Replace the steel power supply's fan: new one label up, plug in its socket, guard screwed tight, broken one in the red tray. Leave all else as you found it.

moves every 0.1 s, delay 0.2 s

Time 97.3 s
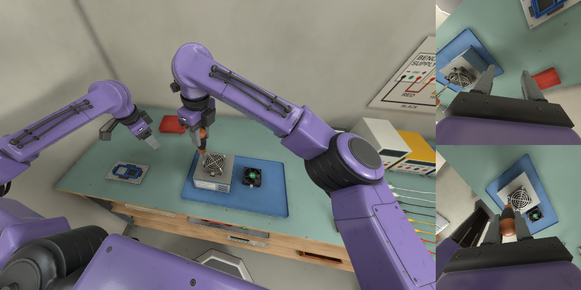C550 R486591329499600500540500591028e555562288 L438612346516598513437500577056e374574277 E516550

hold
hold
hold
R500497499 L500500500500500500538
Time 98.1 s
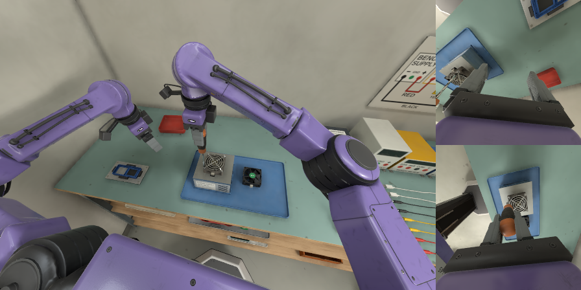C550 R486590329499600500520500598028e555561288 L438612346516598513437500577094e374573277 E516550

R549484483500511500500 L502500499500499500500
R562491479499514500500 L512501498499495501500
R569495477499515500500e571493486 L525502496497490502500
R570497475499516499500e571495480 L540503494495484503500
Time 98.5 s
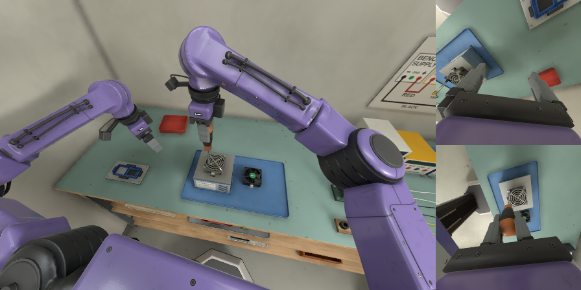C550 R496584326499600501527500596028e569556287 L439612346516598513436500577094e375573277 E516550

R571498475499516499500 L550504492494479503500
R571498475499516499500 L557504491494476503500e528481545
R571497475499516499500 L560504490494475504500e533480547
R571497475499516499500 L561504490494475504500e539481548
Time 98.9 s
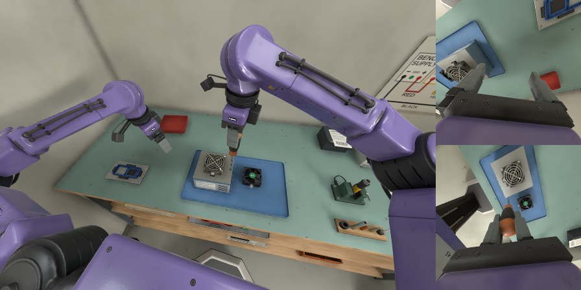C550 R517583319498600501543500591028e590555280 L450613344511599511424501565094e380568288 E516550

R570497475499516499500 L562505489494475504500e544478546
R570497475499516500500 L563506489494475503500e550477544
R570497475499516500500 L564508489494475503500e554478541
R571497475499516500500 L564515489494478503500e557483538
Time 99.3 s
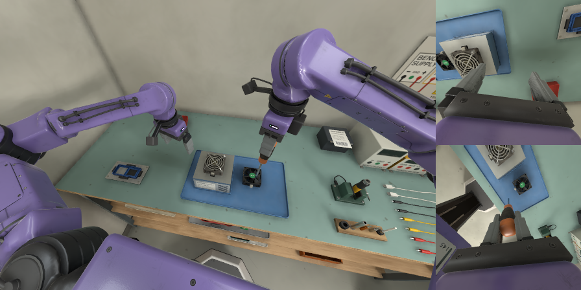C550 R538582312499600501557500582028e608554268 L468615341504600506410501543094e392562302 E516550

R571497475499516499500 L563523489495482502500e557490534
R571497475499516499500 L554528490e549498527
R570497475499516499500 L542528492499494500500e539504520
R569497475499516499500 L526520494
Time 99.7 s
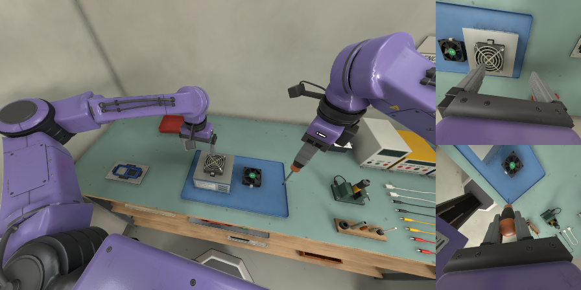C550 R559581305499600501570501572028e621556251 L488620338500600501402500521094e410558314 E516550

R566497476499516499500 L513512497
R558497479499514499500
R547498483499511500500
R531499489
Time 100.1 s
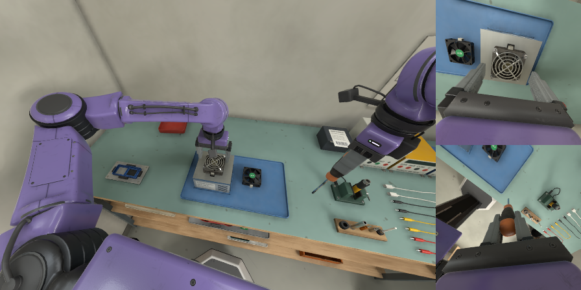C550 R580580297499600500581501559028e629558235 L496626336500600500402500518094e416559317 E516550

hold
hold
R501500500500501499500
hold
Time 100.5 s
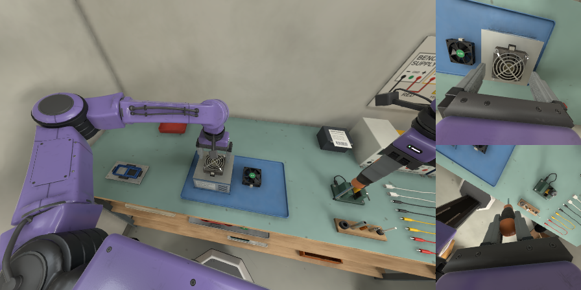C550 R590580294499600500585501553028e630559229 L496626336500600500402500518094e415559317 E516550

hold
L500506500
L500513500
L499519500499500500500
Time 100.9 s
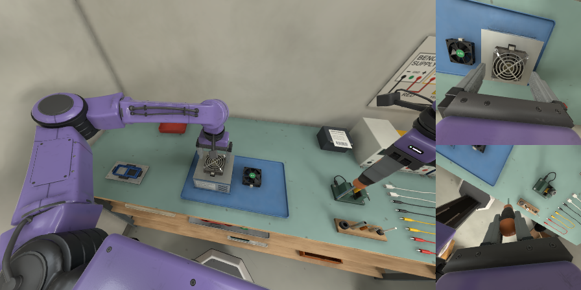C550 R590580294500600500585500553028e630559229 L496626336500600500402500518094e416559317 E516550

L499520500
L499517500
L500512499
L500507500
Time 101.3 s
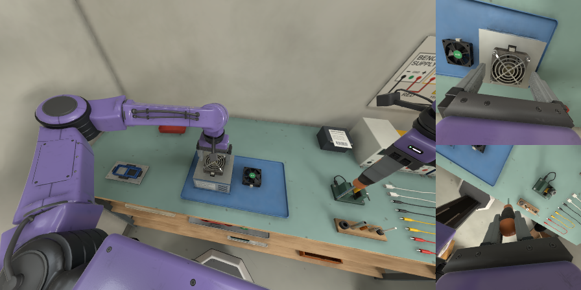C550 R590580294500600500585500553028e630559229 L496631336500600499402500518094e416561317 E516550

hold
hold
L500500500500500500460
L500500500500500500460
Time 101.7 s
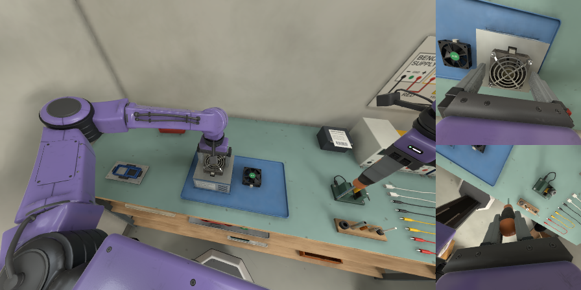C550 R590580294500600500585500553028e630559229 L496634336500600499402500518094e416562317 E516550

L500500500500500500460
L500500500500500500490
L500500500500500500490
L500499499500500500490
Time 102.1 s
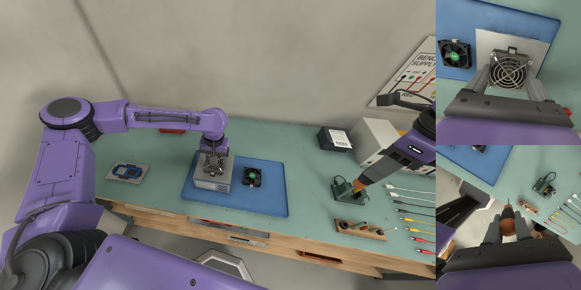C550 R590580294500600500585500553028e630559229 L496633336500600499402500518075e416562317 E516550

hold
hold
L500500500
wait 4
L500497500
L500493500
L500488500e499497499
L500484499e498495498
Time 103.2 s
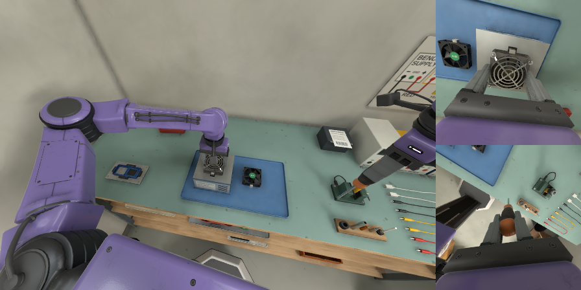C550 R590580294500600500585500553028e630559229 L496633336500600499402500518075e416561317 E516550

L500481500e498494498
L499480500e500492498
L499479500e500492498
L501479500
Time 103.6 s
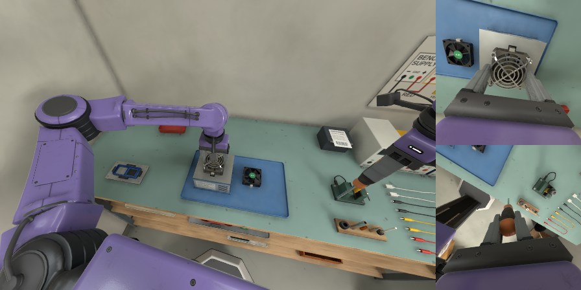C550 R590580294500600500585500552028e630559229 L496628336500600500402500518075e416560317 E516550

L509479499
L521480498
L538486497
L554491497e551491511
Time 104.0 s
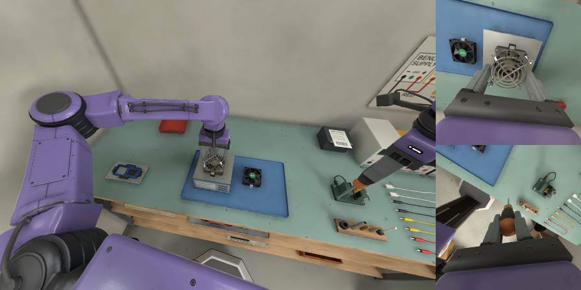C550 R590580294500600500585500553028e631559229 L498622336500600499402500518075e417557317 E516550

L565497496e562497512
L570499495e566500509
L570503495e567502505
L567507495e564505501
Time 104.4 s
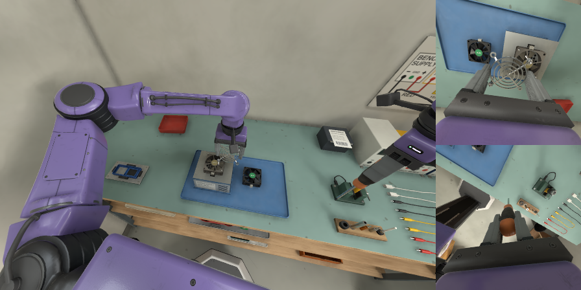C550 R590580294500600500585500552028e630559229 L515620335499600499402499518075e434554320 E516550

R500499499 L556517495e555512500
L543527496e543518500
L527536498e528521501
L515542499e516523502
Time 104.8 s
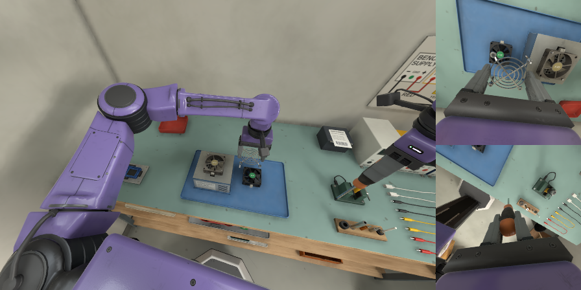C550 R590580294500600500585500552028e630559229 L534623334499600499402499518075e452557320 E516550

L506545500e509524503
L502546500e506524503
L500543500e504525503
L500538500
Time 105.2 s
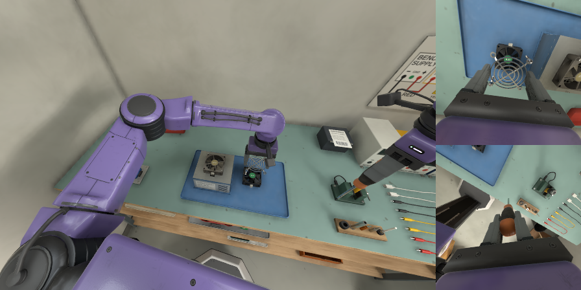C550 R590580294500600500585500552028e630559229 L538636334500600499402500518075e457564321 E516550

L500526500
L500515500
hold
hold
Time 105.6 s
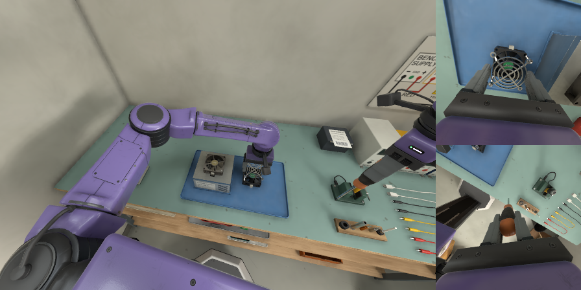C550 R590580294500600500585500553028e630559228 L538646334500600499402500518075e458569321 E516550

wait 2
L500501500
L500502501501499500500
L500504501
L500504501
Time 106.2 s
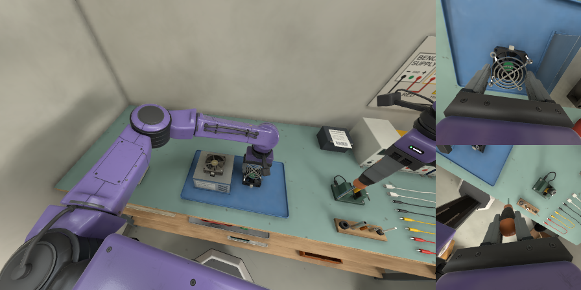C550 R590580294500600500585500552028e630559229 L538647334500600499402500518075e458570321 E516550

L500504500500500500500
L500504500
L499504500
L499505500
